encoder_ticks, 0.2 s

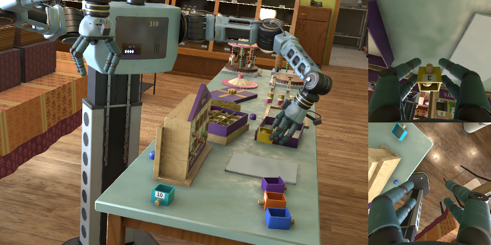R joints 120 63 -96 107 -71 106 -39, 424 -279 315, -1 0 -100, -10 -100 0, 54, tips 19 -35 131, 19 35 131, -19 35 131, -19 -35 131. L joints 96 53 -120 69 -57 87 -30, 462 353 75, -36 -26 -89, 77 -63 -13, 29, tips 19 23 131, 19 -22 131, -19 -29 132, -19 29 133. Torso joints 735. Base. Camera 1533 -707 582, -80 51 -32, 51 85 9
3412,2768,959,3265,1245,3256,1610,54,19,-35,131,19,35,131,-19,35,131,-19,-35,131,3144,2654,684,2829,1394,3040,1707,29,19,23,131,19,-22,131,-19,-29,132,-19,29,133,735,0,0,2048

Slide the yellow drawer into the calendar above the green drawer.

3412,2769,959,3266,1245,3256,1610,54,19,-35,131,19,35,131,-19,35,131,-19,-35,131,3187,2601,692,2909,1421,3046,1810,30,19,24,131,19,-23,131,-19,-16,130,-19,15,130,735,0,0,2048
